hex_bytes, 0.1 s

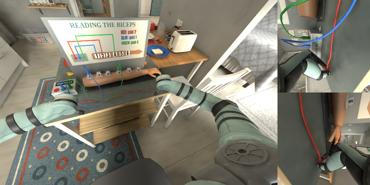R 223 477 478, 60 77 23, -35 -1 94, 0, tips 12 31 104, 13 50 106, 6 37 58. L -393 478 249, -61 76 -22, 36 2 -93, 0, tips 12 -30 104, 13 -49 106, 6 -37 58. Base. Camera 491, 6 77 63, 100 -8 0

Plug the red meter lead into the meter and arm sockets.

7C581075E80583A80EFFF7FA7B482B7EF84B82D8008008007C17F77AC80281E7FFFFF7F883A81F7F47C682A8007FF7EC800800800
